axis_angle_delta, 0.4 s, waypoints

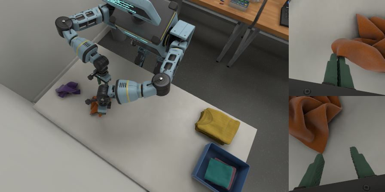R 482 -82 878, 24 -2 -97, -4 -100 1, 50. L 647 51 902, 29 -7 -95, -83 -52 -21, 2. Base. Camera 797 446 1898, -35 -21 -91, -53 85 1

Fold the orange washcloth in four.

right position: 0.2 1.0 -0.1; rotation: -0.23 0.25 0.94 8.3
left position: 0.0 0.0 0.0; gripper: 0.0
base: 0.0 0.0 0.0
